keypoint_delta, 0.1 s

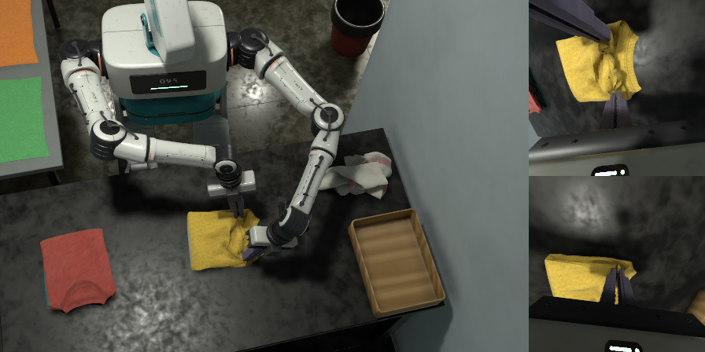R 63 1843 751, 17 97 -18, 98 -15 13, 6. L 92 1844 621, -40 91 -5, 91 41 12, 3. Base. Camera 1882, 7 90 43, 100 -7 0

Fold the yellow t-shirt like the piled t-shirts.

R500498500485504498522497502 L502497501518508502482492497 B500500500
